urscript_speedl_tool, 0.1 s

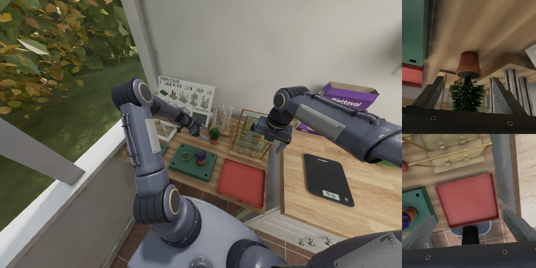R 257 457 320, 0 100 0, 88 0 -48, 110. L 29 646 533, 71 71 0, 1 0 100, 80. Base. Camera 740, 0 77 63, 100 0 0

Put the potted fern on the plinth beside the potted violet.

speedl(in_tool([0.000, 0.000, 0.000, 0.00, 0.00, 0.00]), a=5) # right
rq_move(0) # right
speedl(in_tool([0.004, 0.002, 0.031, 0.00, 0.00, 0.00]), a=5) # left
rq_move(70) # left
set_base([0.000, 0.000, 0.00])
